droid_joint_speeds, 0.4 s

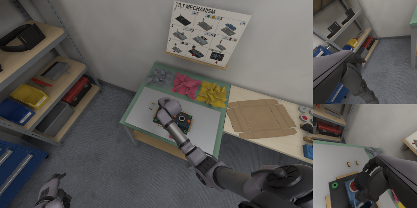R joints 8 2 86 -11 -60 21, 530 -316 868, -1 0 -100, 95 -32 -1, 62, tips 15 8 124, 24 85 125, 5 86 126, -11 40 66, -27 38 59. L joints -5 14 106 11 -63 4, 455 339 889, 0 0 -100, -100 0 0, 96, tips 15 12 123, 26 -105 124, 5 -106 125, -16 -106 122, -40 -102 103. Torso joints 571. Base. Head -36 60. Camera 214 -39 1668, 41 -29 -87, -58 -81 0

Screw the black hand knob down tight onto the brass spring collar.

[0.14, 0.50, -0.02, 1.77, -0.28, -2.18, 0.35, 0.000, 0.000, 0.000, 0.000, 0.000, 0.000, 0.000, 0.000, 0.000, 0.000, 0.000, 0.000, 0.000, 0.000, 0.000, 0.00, 0.00, 0.00, 0.00, 0.00, 0.00, 0.00, 0.000, 0.000, 0.000, 0.000, 0.000, 0.000, 0.000, 0.000, 0.000, 0.000, 0.000, 0.000, 0.000, 0.000, 0.000, 0.000, 0.000, 0.000, 0.000, 0.00, 0.00]
